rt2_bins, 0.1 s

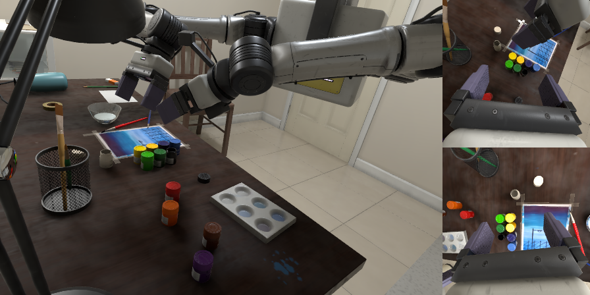R 564 -254 147, 51 -2 -86, -17 -98 -8, 94. L 576 -111 170, 1 -77 -64, -100 -1 0, 94. Base. Camera 1026 230 363, -80 -42 -43, -52 84 15

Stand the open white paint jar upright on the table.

0 126 128 129 127 125 128 1 128 128 128 128 128 128 0 128 128 128
